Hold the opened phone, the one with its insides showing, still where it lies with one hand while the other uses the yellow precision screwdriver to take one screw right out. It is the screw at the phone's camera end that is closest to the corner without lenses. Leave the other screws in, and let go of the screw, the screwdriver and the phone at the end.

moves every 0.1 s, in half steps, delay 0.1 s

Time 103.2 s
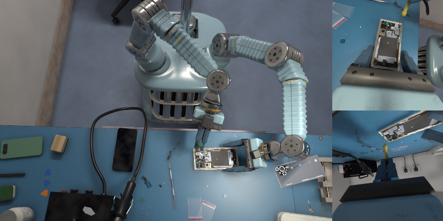C570 R531710292480557421597500475008e490671397 L558729287425567498497500600077e606691368

R498504500502468502500
R498504502502468500500
R498504502500466500500
R498504500502466502500
R498504500502466502500
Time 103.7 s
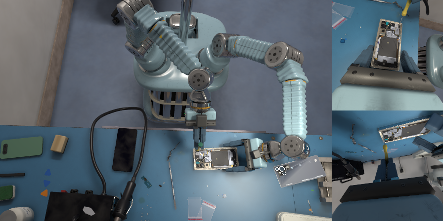C570 R531710292504557418600499504008e477669400 L558729287425567498497500600077e606691368

R498504500502466502500
R498504502502466502500
R498504502502466502500
R498504502500466502500
R498504502500466502500
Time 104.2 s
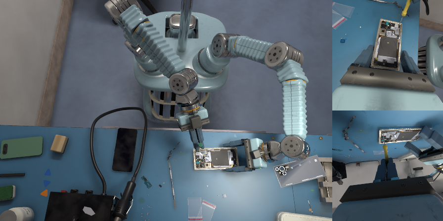C570 R531710292530557424593499536008e466669401 L558729287425567498497500600077e606691368

R498504502502466502500
R500504500502466502500
R500504500501466504500
R500504502500466502500
R498504500500466502500
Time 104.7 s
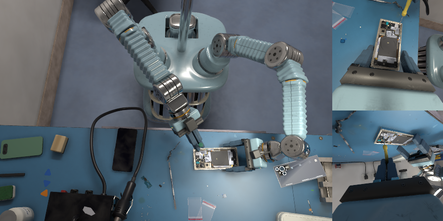C570 R532710292551558436579499562008e458672397 L558729287425567498497500600077e606691368

R498504500500466502500
R500504500500466502500
R500504502500466502500
R500504502500466502500
R500504502500466502500
